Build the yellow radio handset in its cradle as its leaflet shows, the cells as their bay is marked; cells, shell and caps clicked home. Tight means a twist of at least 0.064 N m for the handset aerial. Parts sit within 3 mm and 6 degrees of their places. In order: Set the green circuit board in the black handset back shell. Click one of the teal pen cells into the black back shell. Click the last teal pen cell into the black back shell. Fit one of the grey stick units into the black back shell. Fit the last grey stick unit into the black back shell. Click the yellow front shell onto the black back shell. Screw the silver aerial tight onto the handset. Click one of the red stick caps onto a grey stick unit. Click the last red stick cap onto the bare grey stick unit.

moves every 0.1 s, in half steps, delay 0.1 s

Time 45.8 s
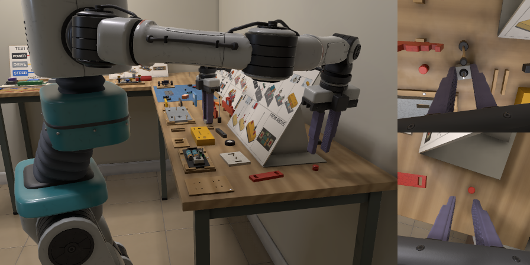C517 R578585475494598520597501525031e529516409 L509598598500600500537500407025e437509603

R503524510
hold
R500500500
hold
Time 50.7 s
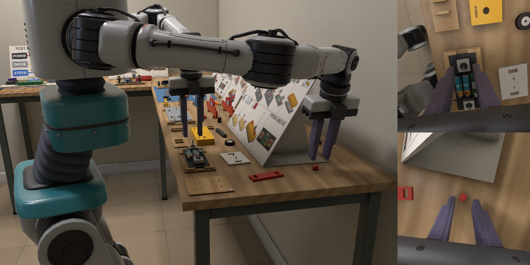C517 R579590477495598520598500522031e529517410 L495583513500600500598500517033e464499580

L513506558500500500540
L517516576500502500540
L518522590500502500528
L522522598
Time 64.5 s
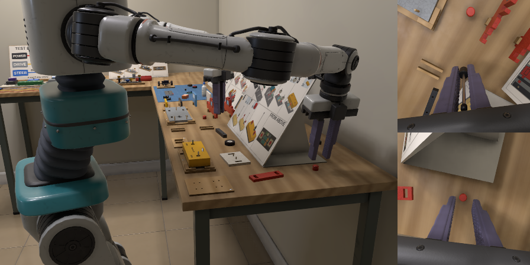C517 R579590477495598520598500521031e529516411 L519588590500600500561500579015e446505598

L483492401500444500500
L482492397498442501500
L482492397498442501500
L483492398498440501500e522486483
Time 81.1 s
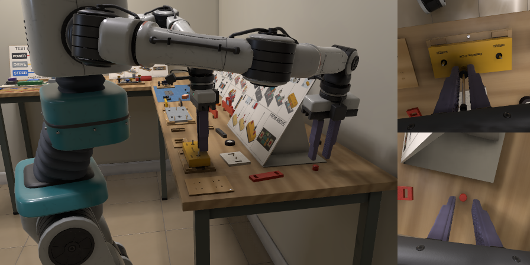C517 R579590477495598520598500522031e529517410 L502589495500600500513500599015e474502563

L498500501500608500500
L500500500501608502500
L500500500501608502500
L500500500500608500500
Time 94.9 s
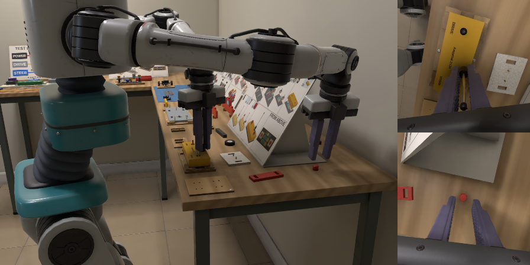C517 R579590477495598520598500522031e529517410 L502589495500600500593500536015e474504563

L500500500500610500500
L500500500500610500500
L501500502500610500500
L501500502500610500500
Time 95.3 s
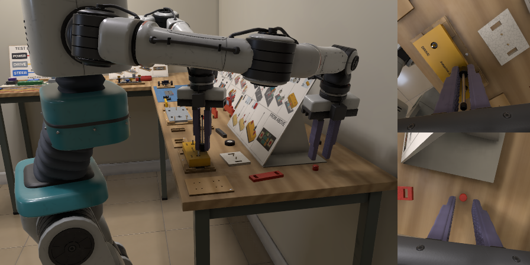C517 R579590477495598520598500522031e529517411 L502589495500600500589500454015e474504563

L501500502500608500500
L501500502500608500500
L502500499500610500500
L502500499500610500500
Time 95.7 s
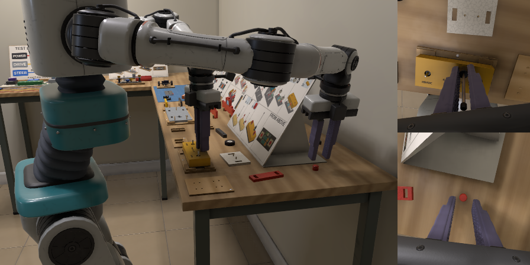C517 R579590477495598520598500522031e529517411 L502589495500600500515500401015e474504563

L502500499500608500500
L500500500500600500500
L500500500499588498500
L500500500499578498500
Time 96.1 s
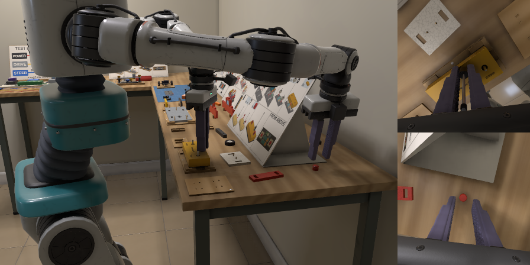C517 R579590477495598520598500522031e529517410 L502589495500600500444500417015e474505563

L498500501502566499500
L500500503502548499500
L501498502500530500500
L501498502500514500500
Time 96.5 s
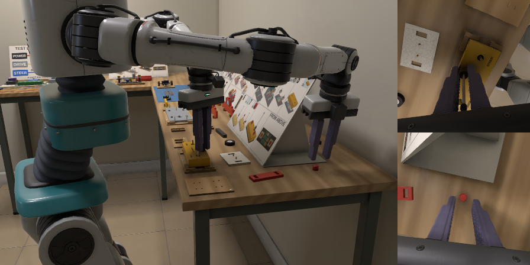C517 R579590477495598520598500522031e529517410 L502589495500600500418500443015e474505564

hold
hold
L501500502500502500510
L501500502500502500509
hold
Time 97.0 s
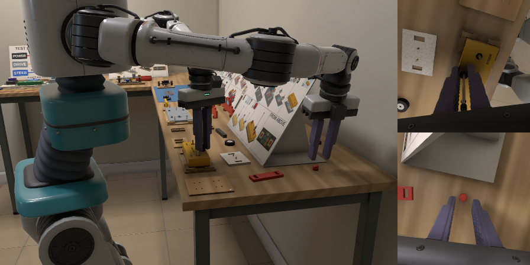C517 R579590477495598520598500522031e529517410 L502589495500600499417500445021e474505564

L500500500
hold
hold
hold
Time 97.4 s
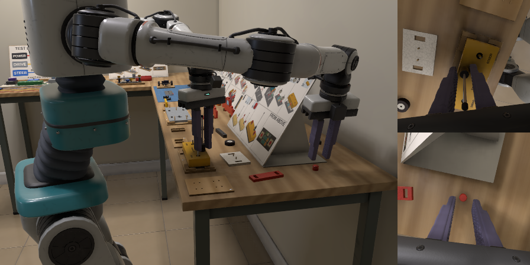C517 R579590477495598520598500522031e529517411 L502589495500600500416500445024e474505564

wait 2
L500480500
L500456500501500502500
L500438500
L499430498
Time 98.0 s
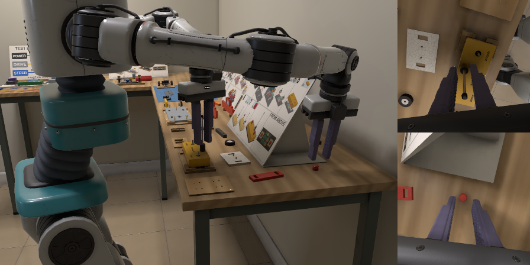C517 R579590477495598520598500522031e529517411 L502580495500600500416500445024e473501564

L500426500e494456499
L500426500e493454498
L500430500
L501438502500498500506
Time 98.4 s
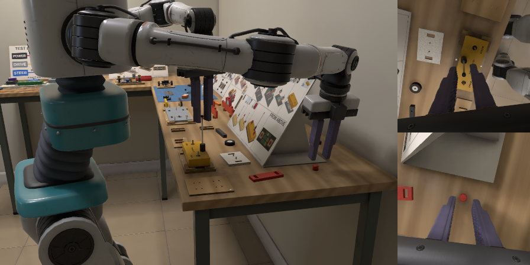C517 R579590477495598520598500522031e529517410 L502564495500600500416500445024e472492564

L502458512500494500500
L501480527500488500500
L500500548500478500500
L502510567500468500500
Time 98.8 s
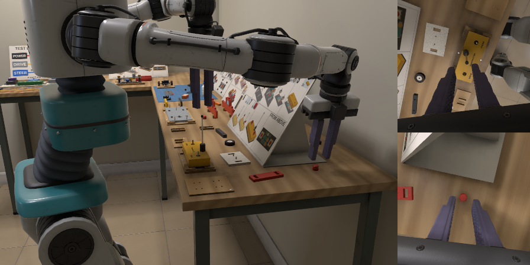C517 R579590477495598520598500522031e529517410 L502559501500600500422500437030e469489569

L503516584500460500500
L503518597501456502500
L502520603501454502500
L504520604500452500500
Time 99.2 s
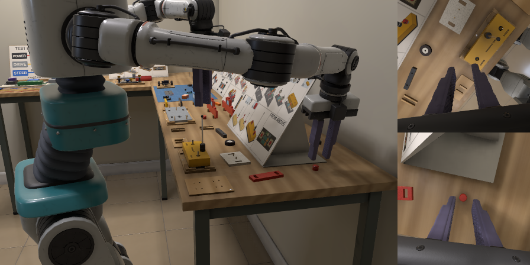C517 R579590477495598520598500522031e529517410 L503562522500600500447500415030e459491583

L504518604500452500500e445506556
L502518603501452502500e448500547
L504518602503454500500e450508543
L504518604502454499500e453516537
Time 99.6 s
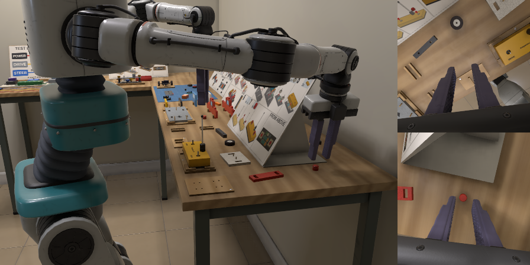C517 R579590477495598520598500522031e529517410 L504567548500600500485500401030e448493595

L502520606500452500500e451510534
L502520603500452500500e454508529
L504518602503454500500e460512524
L505518603503454500500
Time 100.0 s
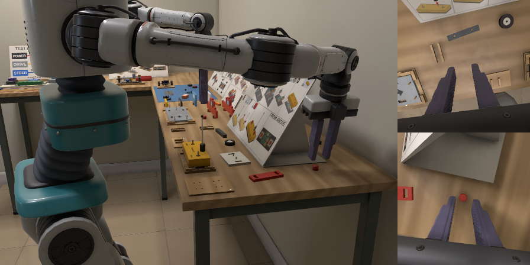C517 R579590477495598520598500522031e529517410 L504571568500600500518500402030e437496601

L504520604503452500500
L502520603500452500500
L504518602500452500500
L504518602502454499500
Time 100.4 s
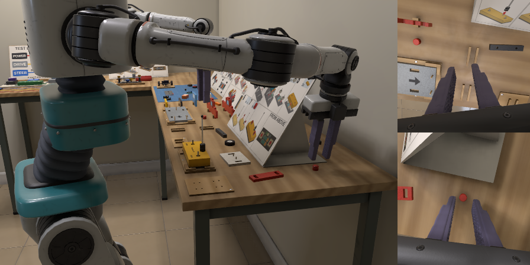C517 R579590477495598520598500522031e529517410 L505576594499600499556500417030e432500604

L504520602502454499500
L503522597502456499500
L502536580502464499500
L502546557503474500500
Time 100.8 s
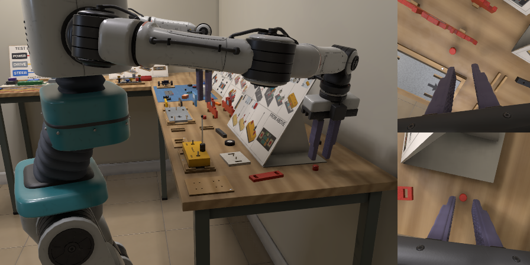C517 R579590477495598520598500522031e529517410 L506581612500600499577500436030e432503605

L502548532503486500500
L503542513502494499500e508512497
L501524504
L500508500
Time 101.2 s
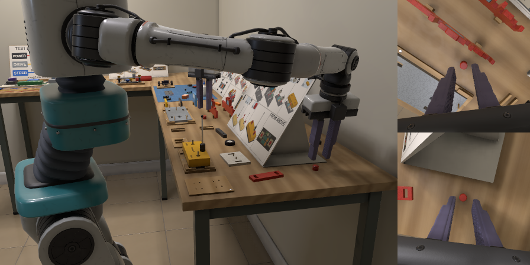C517 R579590477495598520598500522031e529517410 L506590616500600500581500442030e434506604

hold
hold
L500512500
L500526500
L500530500
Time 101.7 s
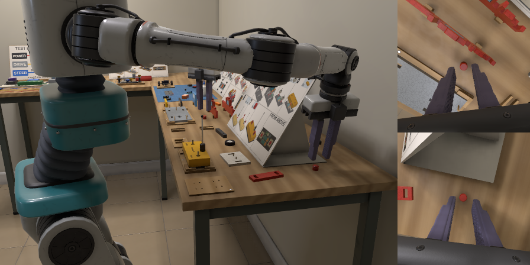C517 R579590477495598520598500522031e529517410 L506592616500600500581500442030e434508604

L500528500
L500524500
L500520500
hold
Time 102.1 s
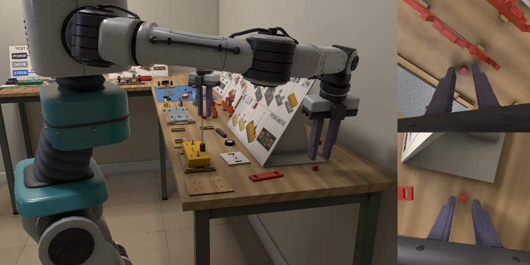C517 R579590477495598520598500522031e529517410 L506598616500600500581500442030e435510604

hold
L500500500500500500479
L500500500
hold
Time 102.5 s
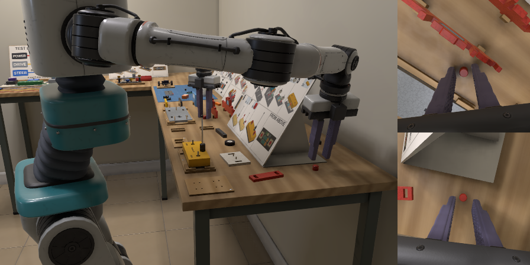C517 R579590477495598520598500522031e529517410 L506598616500600500581500442018e435511604

hold
hold
hold
hold
L500500500500500500504
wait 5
L500480500
L500456500
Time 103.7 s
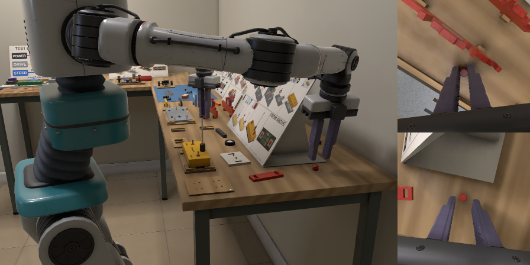C517 R579590477495598520598500522031e529517410 L506597616500600500581500441015e435510604

L502432499
L499420496
L498426478
L498440458498498501500
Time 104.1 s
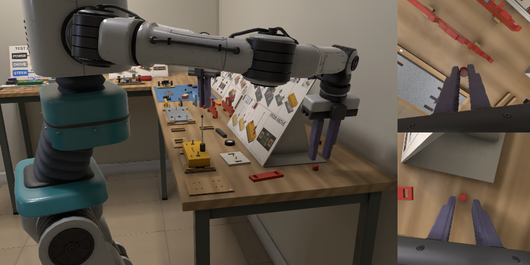C517 R579590477495598520598500522031e529517411 L506583615500600500581500442015e432503605

L496454434498496501500
L494464415498494501500e494474499
L495468404500494500500
L496468398498494501500
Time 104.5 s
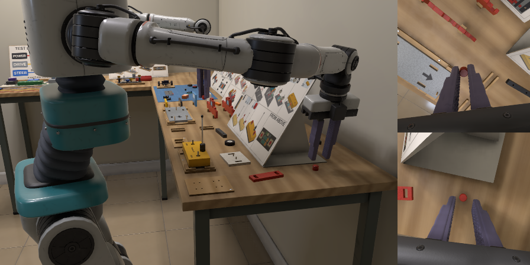C517 R579590477495598520598500522031e529517411 L505572597500600501583500445015e430498605

L493468398498494501500
L494468400498494501500
L494468400498494501500
L493468398498494501500e529476482
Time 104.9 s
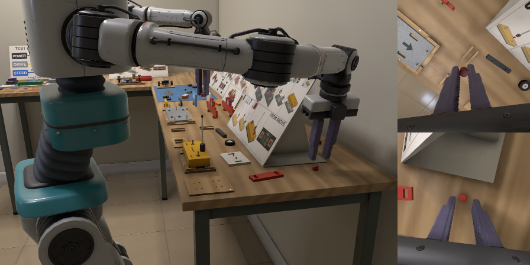C517 R579590477495598520598500522031e529517411 L504565574500600501586500449015e434494603

L494468400e531470478
L494468400498496501500
L494468400498494501500
L496468398499494498500
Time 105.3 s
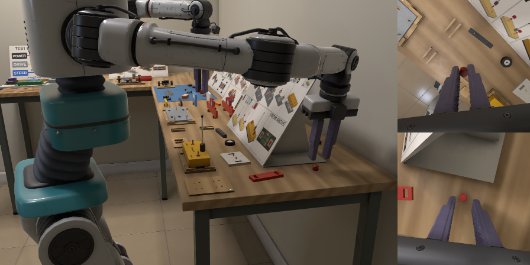C517 R579590477495598520598500522031e529517410 L502558555499600501588501452015e442488597

L494468400499494498500
L494468400498494501500
L496468401498494501500e546470448
L496468401500494500500e542466444
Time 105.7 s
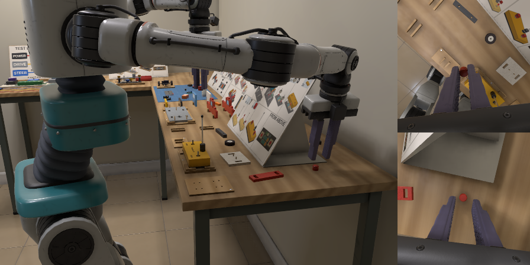C517 R579590477495598520598500522031e529517411 L501551532500600501590501456015e453481586

L494468400499494498500e540468440
L494470400497494500500e539472436
L494476400498494501500
L496486398
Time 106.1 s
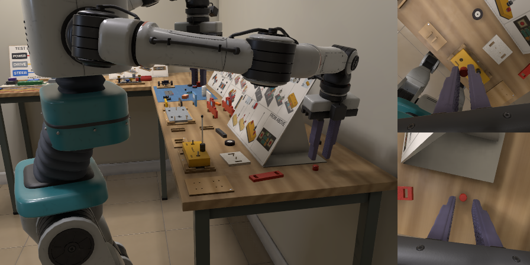C517 R579590477495598520598500522031e529517411 L500544507499600501592501461015e462475571

L497508406499496498500
L494532418499494498500
L496562440
L499584457497498500500
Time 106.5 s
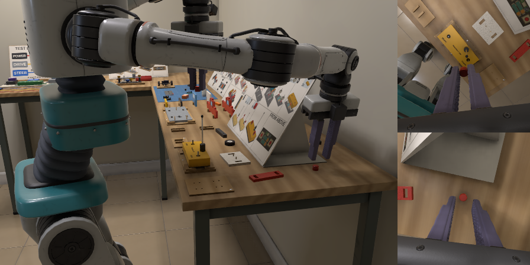C517 R579590477495598520598500522031e529517411 L498548491500600501593501464015e469476557

L500598477
L499602493e518540491
L499598498
L499588498
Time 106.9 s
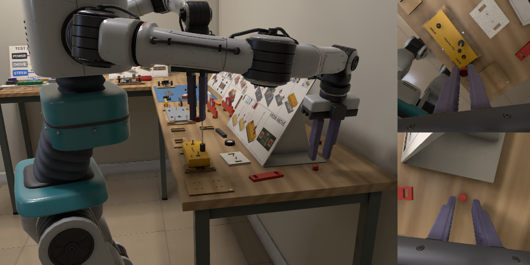C517 R579590477495598520598500522031e529517410 L498570486499600500593501464015e474486554

L500568500
L501548502
L500524500
hold
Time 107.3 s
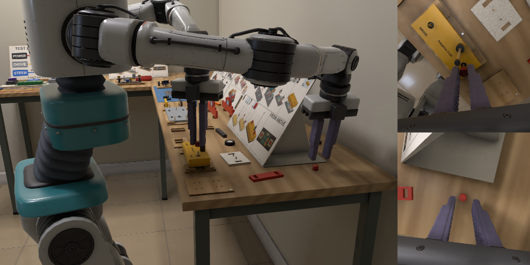C517 R579590477495598520598500522031e529517410 L498584486500600500593500464015e476492553

hold
hold
L501500502
L500506503
L498510501
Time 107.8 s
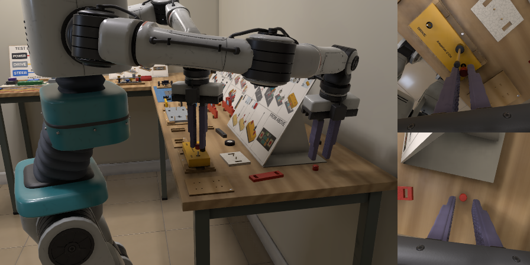C517 R579590477495598520598500522031e529517410 L498584486500600500593500464015e476492554

L498510501
L500510500
L500512500
L500512500
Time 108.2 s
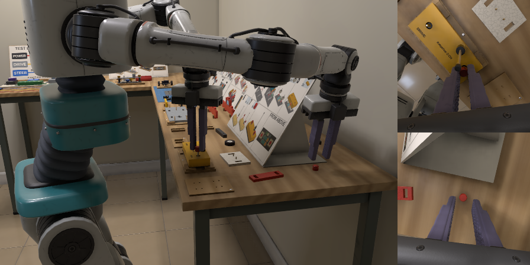C517 R579590477495598520598500522031e529517410 L498586486500600500593500464015e476493553

L500510500
L500510500
L500514500
L500518500
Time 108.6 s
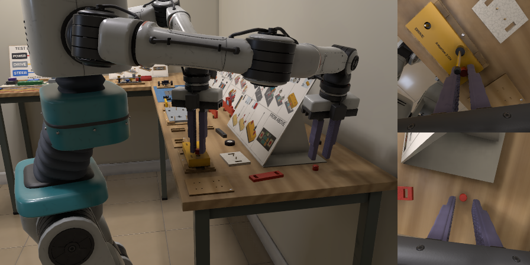C517 R579589477495598520598500522031e529517410 L498588486500600500593500464015e476494553

L500516500
L498508501
L498504501
L498500501500500500510
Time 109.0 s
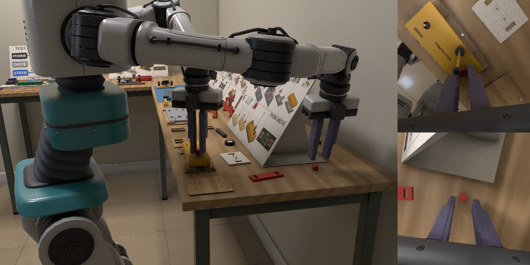C517 R579590477495598520598500522031e529517410 L498588486500600500593500464015e476494553

L500498500500500500509
L500498500
hold
hold
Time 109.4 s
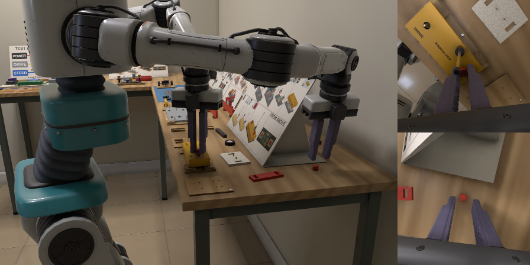C517 R579590477495598520598500522031e529517410 L498588486500600500593500464024e476494553

hold
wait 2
R500514503 L500480500
R497526505 L500456500
R495530507 L500432500
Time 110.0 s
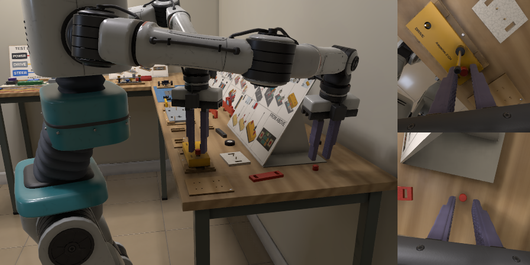C517 R579593477495598520598500521031e529518411 L498583486500600500593500464024e475491554

R496528508502500499500 L500416500
R498526507 L498406501
R498520504500500500479 L495406507
R500510503 L485424517503500500500
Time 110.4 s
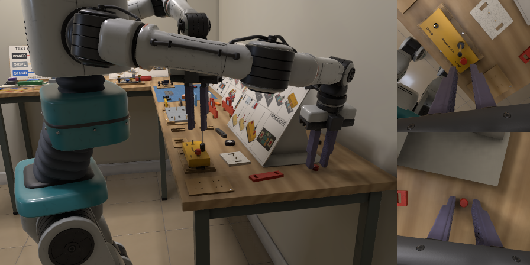C517 R578598479496598521598500521031e529521412 L498566487500600500593500465024e472482557

R500504500 L475446530501500502540e476464527
L467472539501500502540
L464494544500500500540
L465506543500500500540
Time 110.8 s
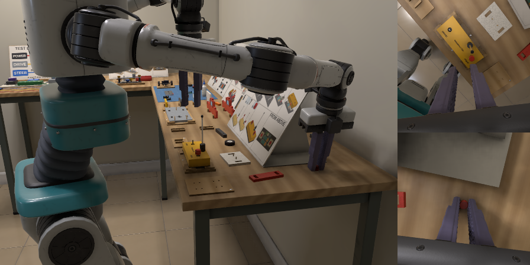C517 R578598479496598520598500521015e529521412 L492556494500600500593500464043e466476565

L468512541501500502526
L467518552
L462522568
L463526583
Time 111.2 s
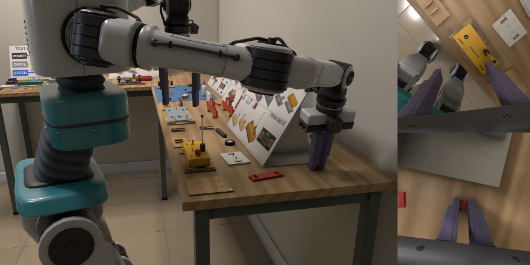C517 R578598479496598521598500521015e529521412 L485559505500600500593500464080e460478577

L468528592
L475530597e432520575
L482530599e425522570
L484528599e423524561
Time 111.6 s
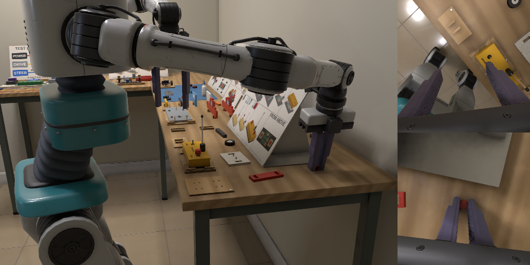C517 R578598479496598520598500521015e529521412 L478565525500600500593500464080e444483594

L486528601
L486528601
L484528599
L485526591
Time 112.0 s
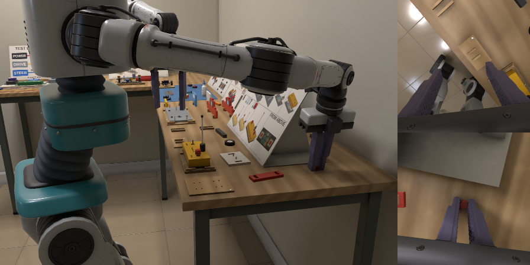C517 R578598479496598520598500521015e529521412 L474572550500600500593500464080e425491605

L488524584
L491518566
L493512546
L497508525
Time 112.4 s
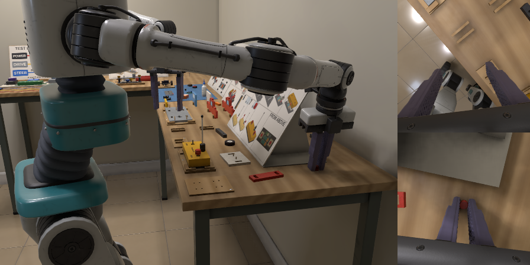C517 R578598479496598520598500521015e529521412 L472576564500600500593500464080e413495609

hold
hold
hold
hold
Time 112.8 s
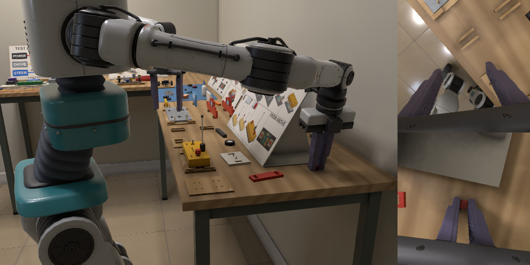C517 R578598479496598520598500521015e529521412 L472577566500600501593500464080e413496609

R500484500
R502466499
R501452489
R498448481
